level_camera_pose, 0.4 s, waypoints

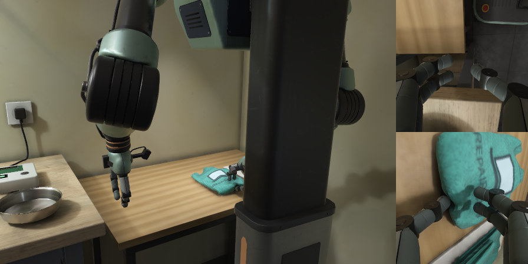R 149 483 1134, -34 76 56, -40 -65 65, 30, tips 0 -24 145, 12 23 146, -12 23 146. L -200 378 781, -1 99 15, 44 14 -89, 22, tips 0 20 145, 12 -19 147, -12 -19 146. Base. Camera 520, 0 24 97, 100 -1 0
R537621534466576556460435565030t500500500i500500500m500500500 L450595445499599515544514411022t500500500i500500500m500500500 B500500500

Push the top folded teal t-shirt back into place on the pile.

R541619527466576556460435565028t500501500m500499500 L450595445499599515544514411023i500499500
